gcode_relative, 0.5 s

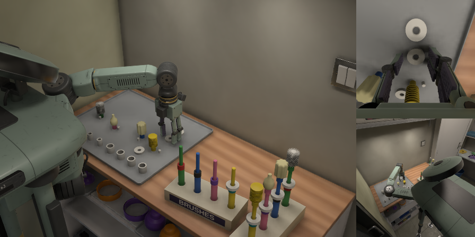R 690 30 28, 0 0 -100, 3 -100 0, 51. Base. Camera -240 -874 993, 60 56 -57, 67 -74 -2

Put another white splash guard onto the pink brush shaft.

G91 G1 X0.3 Y0.5 Z-1.9 A0.4 B-0.3 C0.0 S32.3
